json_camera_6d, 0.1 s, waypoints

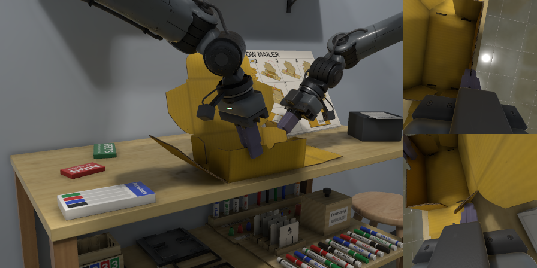R 199 2 980, -61 78 -10, -45 -25 85, 0. L 106 33 777, 30 86 40, 53 20 -83, 2. Base. Camera 254, 0 -98 -21
{"right": {"position": [0.199, 0.002, 0.980], "rotation": [-0.647, -0.567, -0.510, -0.454, -0.250, 0.855], "gripper": 0.000}, "left": {"position": [0.106, 0.033, 0.777], "rotation": [0.792, -0.463, 0.398, 0.530, 0.195, -0.825], "gripper": 0.002}, "base": [0.000, 0.000, 0.000]}

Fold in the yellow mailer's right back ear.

{"right": {"position": [0.169, 0.010, 0.940], "rotation": [-0.687, -0.426, -0.588, -0.417, -0.432, 0.800], "gripper": 0.000}, "left": {"position": [0.106, 0.034, 0.779], "rotation": [0.783, -0.467, 0.411, 0.542, 0.187, -0.820], "gripper": 0.000}, "base": [0.000, 0.001, 0.000]}
